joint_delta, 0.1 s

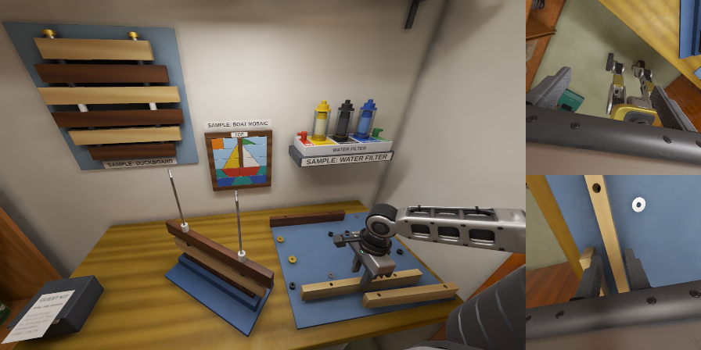R joints 96 106 -126 119 73 -65 -48, 239 -452 79, 0 0 -100, 91 -41 0, 31. L joints 127 55 -89 113 -56 110 -116, 330 219 446, 0 0 -100, 0 -100 0, 110. Torso joints 479. Base. Head -32 29. Camera 117 -48 580, 74 -47 -48, -53 -85 0

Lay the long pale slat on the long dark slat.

R496493490493497515503500 L500500500500500500500500 B500500500
